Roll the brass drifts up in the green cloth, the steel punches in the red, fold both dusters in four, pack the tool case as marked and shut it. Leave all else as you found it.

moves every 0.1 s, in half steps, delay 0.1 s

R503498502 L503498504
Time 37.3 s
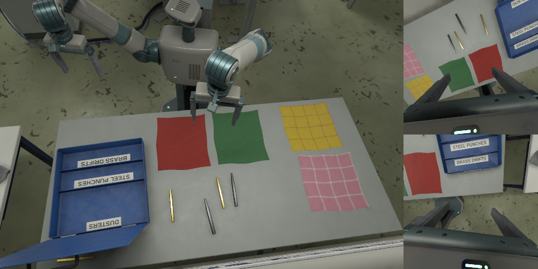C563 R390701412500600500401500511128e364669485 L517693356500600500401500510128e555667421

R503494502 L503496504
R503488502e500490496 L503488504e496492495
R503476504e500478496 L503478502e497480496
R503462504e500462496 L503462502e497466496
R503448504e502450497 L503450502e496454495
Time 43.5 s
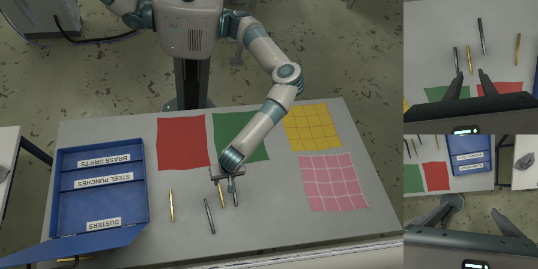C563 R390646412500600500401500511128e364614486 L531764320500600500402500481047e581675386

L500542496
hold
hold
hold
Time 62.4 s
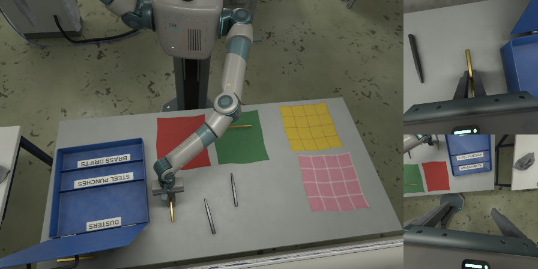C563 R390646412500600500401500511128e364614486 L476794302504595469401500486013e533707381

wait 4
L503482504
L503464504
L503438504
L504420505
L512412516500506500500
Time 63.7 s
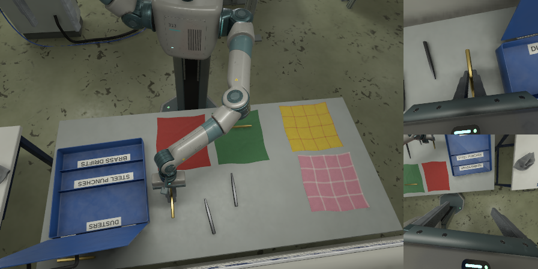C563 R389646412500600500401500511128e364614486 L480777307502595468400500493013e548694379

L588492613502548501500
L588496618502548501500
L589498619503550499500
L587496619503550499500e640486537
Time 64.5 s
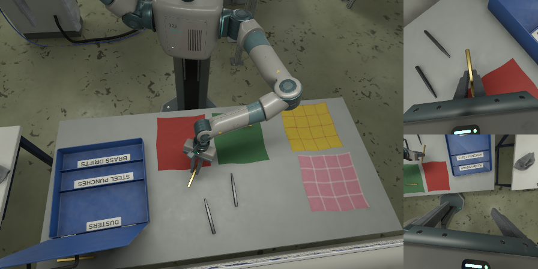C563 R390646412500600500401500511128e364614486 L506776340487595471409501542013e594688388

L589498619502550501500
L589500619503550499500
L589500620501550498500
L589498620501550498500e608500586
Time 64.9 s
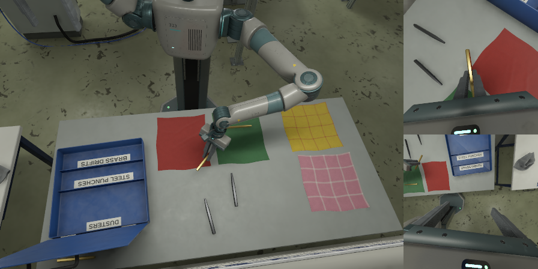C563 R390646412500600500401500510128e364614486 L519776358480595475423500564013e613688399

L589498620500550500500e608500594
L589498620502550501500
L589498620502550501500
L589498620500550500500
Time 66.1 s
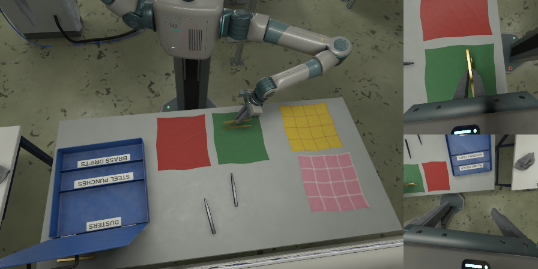C563 R390646412500600500401500511128e364614485 L557778408469595495487500599013e652696451

L509566512e498510492
L502554505e495508484
L501540503e496506486
L501526503
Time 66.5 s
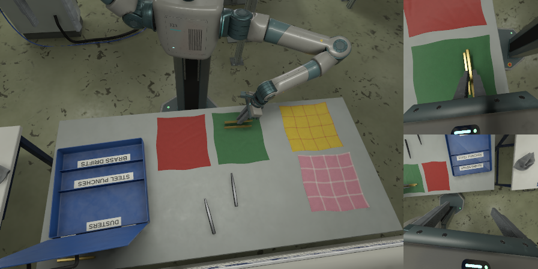C563 R390646412500600500401500511128e364614485 L559787410469595497490500599013e651697449

L501516503
hold
hold
hold
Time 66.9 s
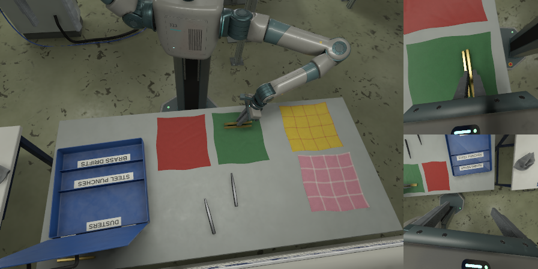C563 R390646412500600500401500510128e364614485 L559790410469595497489500599013e651698449

hold
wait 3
L498498503
L496498503
hold
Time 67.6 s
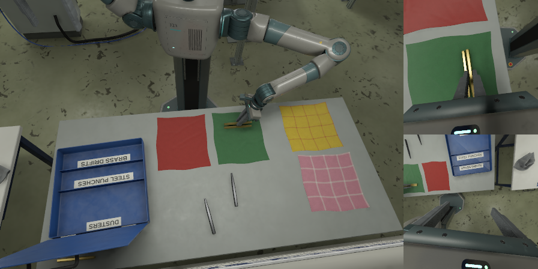C563 R390646412500600500401500511128e364614485 L559790410470595497489500599013e651698448

hold
L499498502499500502500
hold
hold
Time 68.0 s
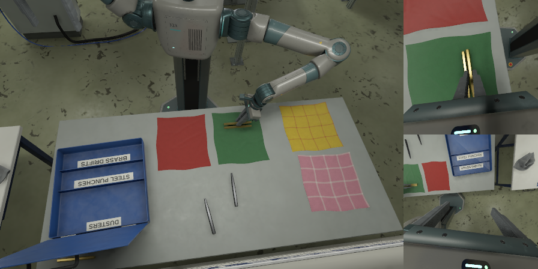C563 R390646412500600500401500511128e364614485 L559791410469595497490500599013e651698449

hold
hold
L499500502500500500511
hold
hold
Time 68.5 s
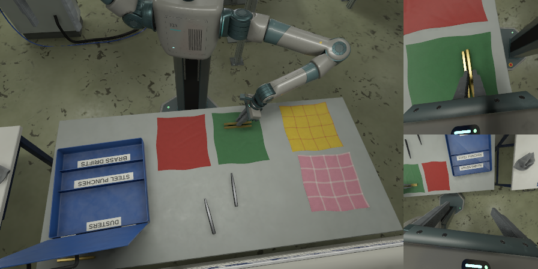C563 R390646412500600500401500511128e364614485 L559791410469595496490500599013e651698449

hold
hold
hold
hold
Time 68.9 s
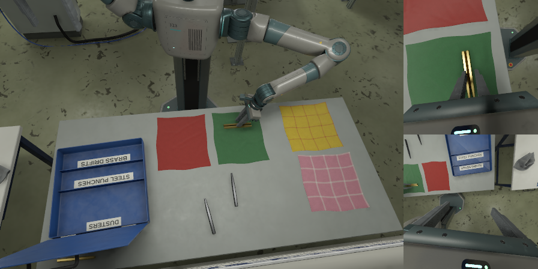C563 R390646412500600500401500511128e364614485 L559791410469595497490500599024e651698449

hold
L499496502500500500504
L499484502
L499468502500500500504
L499444502
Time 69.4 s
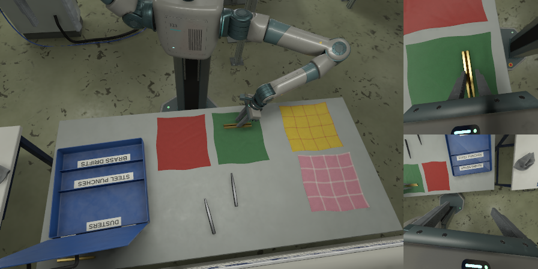C563 R390646412500600500401500511128e364614485 L559790410469595497490500599032e651698449

L501428503
L501438503
L500460504
hold
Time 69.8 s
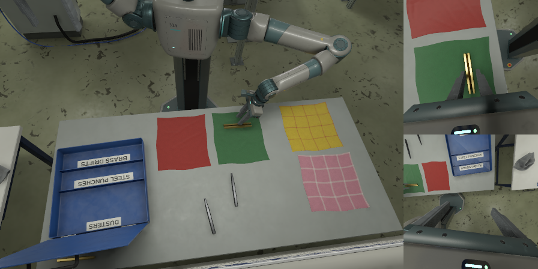C563 R390646412500600500401500511128e364614485 L559781410469595496489500599032e652696452

hold
hold
L499498502
L498498499
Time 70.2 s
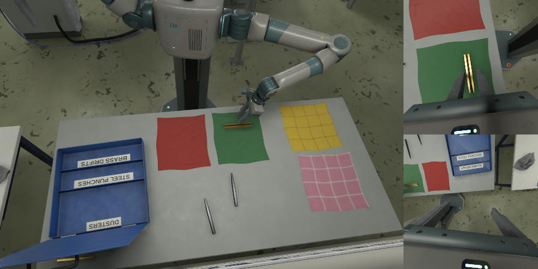C563 R390646412500600500401500511128e364614485 L559780410469595497490500599032e652696452

L498498487501492498500
L495496472502484497500
L494496453505470496500
L492494436507462495500e475478438
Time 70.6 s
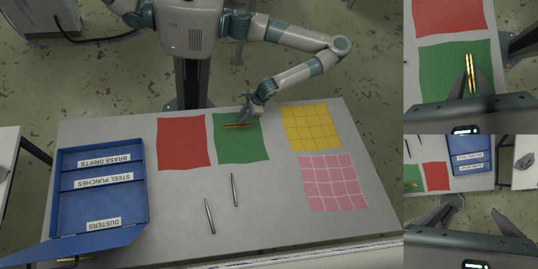C563 R390646412500600500401500511128e364614485 L558779407470595496483499599032e651695449

L490494423508456493500
L490494419508452493500
L489494418507452492500
L490494419507450492500
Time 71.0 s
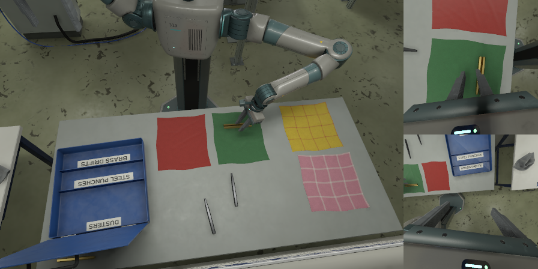C563 R390646412500600500401500510128e364614485 L557779395475597494460496592032e646692438

L490492419507450492500
L490492419508450493503
L490492419508452493500e456478432
L490494419508452493500
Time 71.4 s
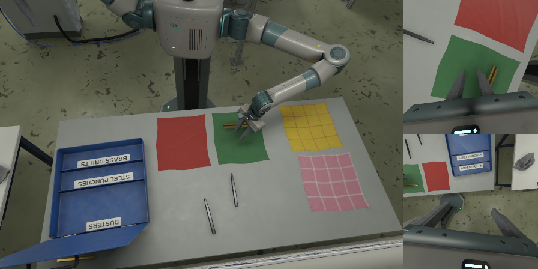C563 R390646412500600500401500511128e364614485 L556778382480598492438494578035e640690428

L489492418507452492500
L490494419507450492500
L489492421507450492500
L489494421508450493500
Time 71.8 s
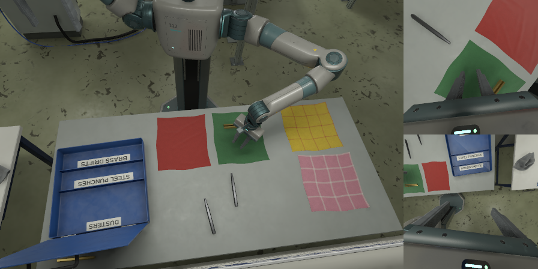C563 R390646412500600500401500511128e364614485 L554778370486599492420493559035e633687418

L489492421508452493500e443484438
L489492421508452493500
L490492419507452492500
L489494421507450492500
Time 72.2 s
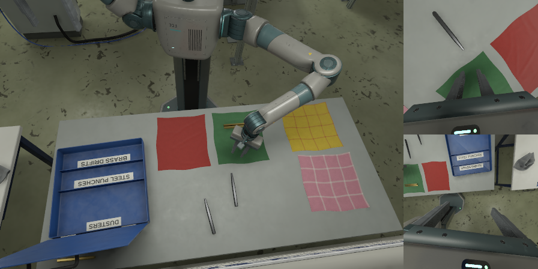C563 R390646412500600500401500510128e364614485 L552777357492599494407494537035e624685409

L489494421507450492500
L491494422507450492503
L491494422507452492500e429492447
L491494422508454493500
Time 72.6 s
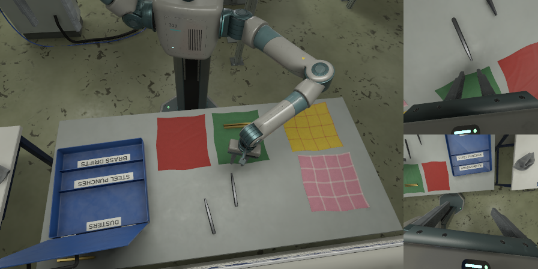C563 R390646412500600500401500511128e364614485 L551776345497600497401497511038e614684401

L491500417506462494500
L492506415505472496500
L494516412501482498500
L496520413
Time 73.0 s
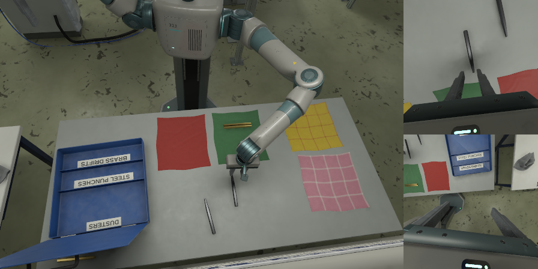C563 R390646412500600500401500511128e364614485 L549777332500600501400500493038e604685394

L496520425
L498516442
L499510465
hold
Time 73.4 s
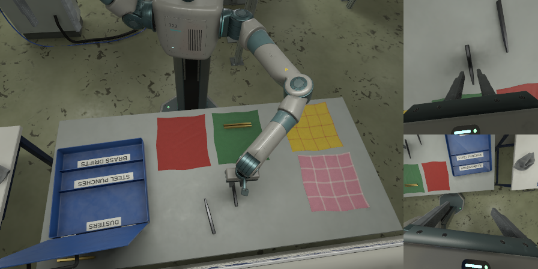C563 R390646412500600500401500510128e364614486 L549780322499600501400500491038e596690389

L501500494
hold
hold
hold
L501510503
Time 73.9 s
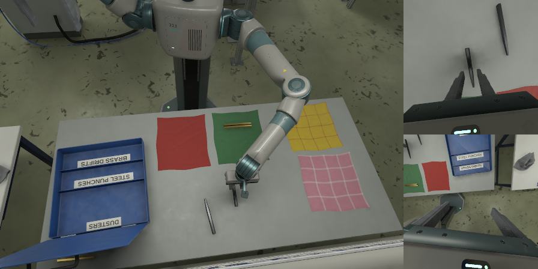C563 R390646412500600500401500511128e364614486 L549780321500600500400500492038e596690389

L501520503500500500497e490510494
L501538503e486518492
L502550501500500500497
L502556501
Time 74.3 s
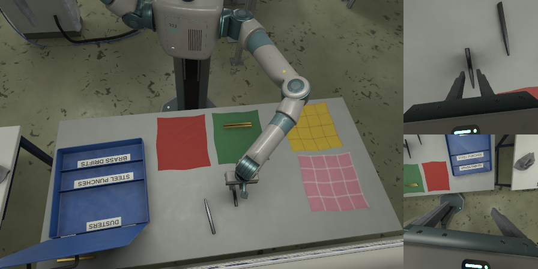C563 R390646412500600500401500511128e364614486 L549784321500600500400500492034e595692388

L502556501
L500544500
L501534503
L501520503
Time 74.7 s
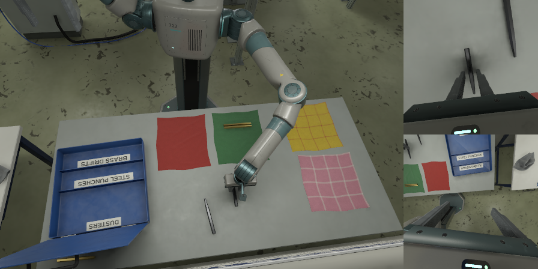C563 R390646412500600500401500511128e364614486 L549792320500600500400500492034e594696388

L501514503
hold
hold
hold
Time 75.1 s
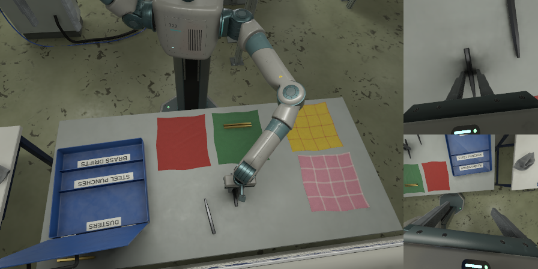C563 R390646412500600500401500510128e364614486 L549795320500600500400500492034e593697388

L501498503500500500494
L501498503
L501498503500500500494
hold
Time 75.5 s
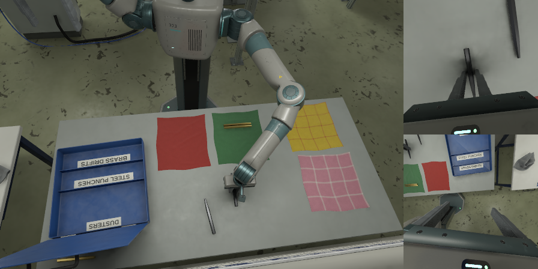C563 R390646412500600500401500511128e364614486 L549795320500600500400500492021e593698388

L501498503500500500494
hold
L501498503500500500494
hold
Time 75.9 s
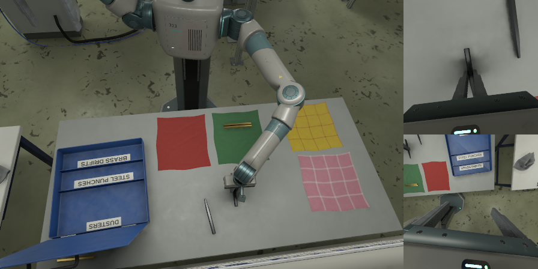C563 R390646412500600500401500511128e364614486 L549795320500600500400500492016e593698388

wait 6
L502482501
L502466501
L500440500
L498422503e504454505
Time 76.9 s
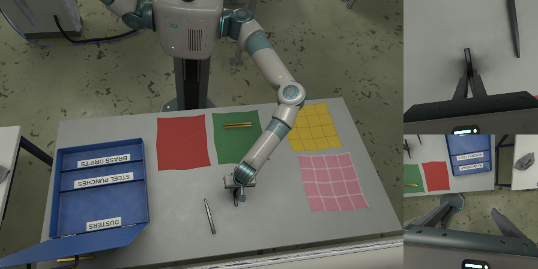C563 R390646412500600500401500511128e364614486 L549792320500600500400500492015e594696388

L490414513498504499500
L482416524500512500500
L466438545500524500500
L451460560500534500500
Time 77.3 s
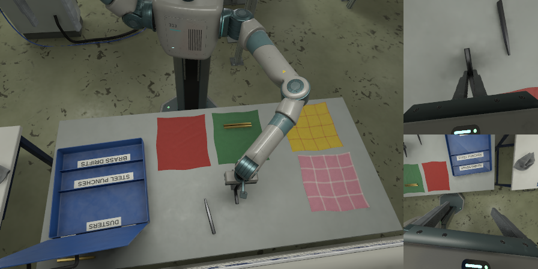C563 R390646412500600500401500510128e364614486 L548781322500600500400500495015e596688389

L438480573500542500500
L433492579500546500500
L431496583500548500500e496486500
L428498584502548501500
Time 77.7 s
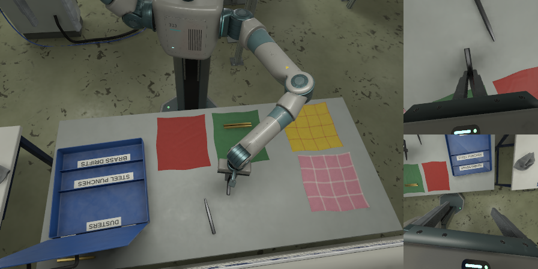C563 R390646412500600500401500511128e364614486 L539777332500600499401500516015e597685390

L427498585502550501500
L427500585502550501500
L427500585500550500500
L429500586500548500500
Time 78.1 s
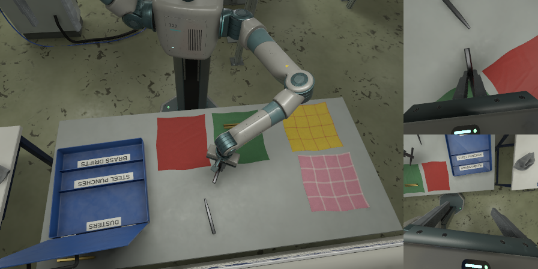C563 R390646412500600500401500511128e364614486 L528778345500600500409500541015e596684390

L429500586500548500500e468494487
L429498586500548500500e467494486
L430498585500548500500e459494484
L430498585500548500500e459494484
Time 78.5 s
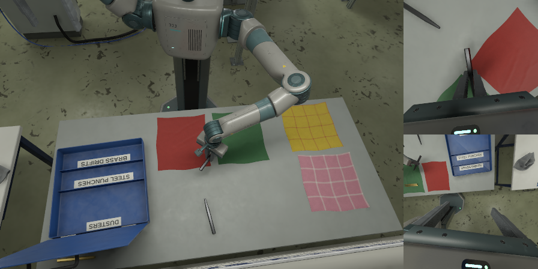C563 R390646412500600500401500511128e364614485 L517778357500600499422501562015e591683388

L428500584502548501500e451496482
L428500584502548501500
L428500584502550501500
L429500586500550500500
